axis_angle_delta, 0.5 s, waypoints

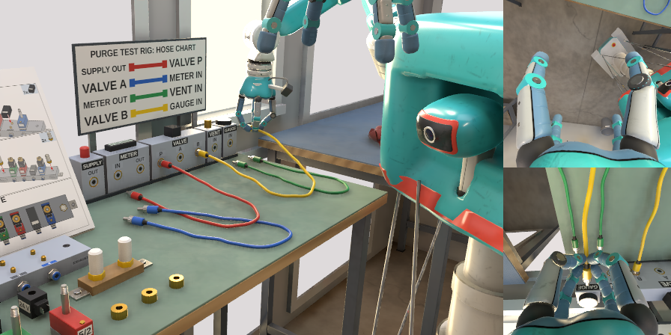R 227 -568 97, 2 -3 -100, 97 -26 3, 12, tips 0 -10 121, 9 0 121, 0 15 122, -15 0 123. L 391 148 357, 0 0 -100, 0 -100 0, 126, tips 0 73 123, 73 0 123, 0 -73 123, -73 0 123. Base. Camera 624 591 392, -31 -90 -31, -95 31 3

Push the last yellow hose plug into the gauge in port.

right position: 1.0 -2.0 -5.1; rotation: -0.52 0.15 0.84 0.8; gripper: 0.0; thumb: 0.0 1.7 -1.2; index: -2.5 0.0 -1.8; middle: 0.0 -3.1 -2.1; ring: 3.1 0.0 -2.2
left position: 0.0 0.1 0.0
base: 0.0 0.0 0.0
